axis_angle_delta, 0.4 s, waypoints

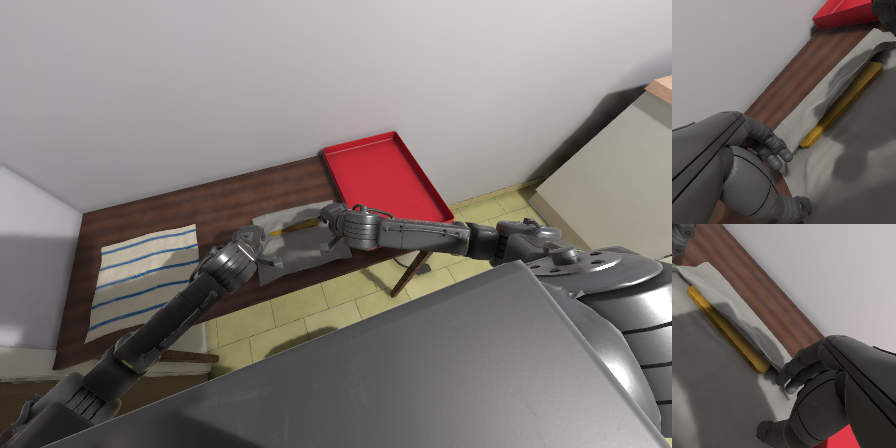R 431 -124 45, 11 1 -99, 99 13 11, 36, tips 13 15 104, 18 63 105, 3 64 106, -10 63 102, -23 65 92. L 437 65 45, 11 -2 -99, -97 20 -11, 36, tips 13 -15 105, 18 -63 105, 3 -64 105, -10 -63 102, -23 -65 92. Base. Camera 116 -23 631, 47 -17 -86, -34 -94 0

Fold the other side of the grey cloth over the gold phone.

right position: -4.4 0.3 0.2; rotation: -0.07 0.15 0.99 32.7; gripper: 3.6; thumb: 0.0 -0.1 -0.1; index: 0.0 0.0 0.0; middle: -0.1 0.0 0.0; ring: 0.0 0.0 0.0; little: 0.0 0.0 0.0
left position: -4.5 0.2 0.2; rotation: 0.08 0.15 -0.98 32.8; thumb: 0.0 0.0 0.0; index: 0.0 0.0 0.0; middle: 0.0 0.0 0.0; ring: 0.0 0.0 0.0; little: 0.0 0.0 0.0
base: 0.0 0.0 0.0
